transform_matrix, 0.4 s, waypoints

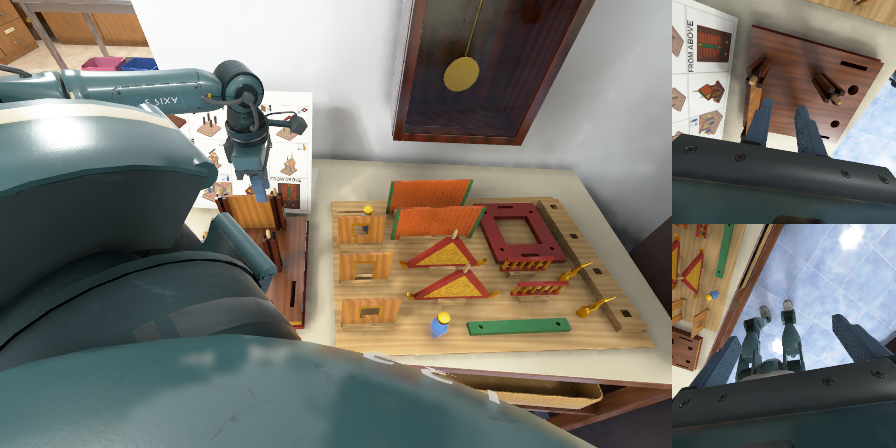R 382 -166 455, 0 0 -100, 0 -100 0, 110. L 282 509 197, 1 0 -100, -64 -77 -1, 28. Base. Head 49 49. Camera 81 59 629, 44 50 -75, 75 -66 0
right matrix: 1.000 0.000 -0.001 0.382 0.000 -1.000 0.000 -0.166 -0.001 0.000 -1.000 0.455; gripper: 0.110
left matrix: 0.768 -0.640 0.007 0.282 -0.640 -0.768 0.005 0.509 0.002 -0.008 -1.000 0.197; gripper: 0.028
base: 0.000 0.000 0.000
head: 0.851 0.848

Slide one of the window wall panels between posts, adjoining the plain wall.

right matrix: 1.000 0.000 0.000 0.382 0.000 -1.000 0.000 -0.166 0.000 0.000 -1.000 0.455
left matrix: 0.768 -0.641 0.005 0.297 -0.641 -0.768 0.003 0.341 0.002 -0.005 -1.000 0.200
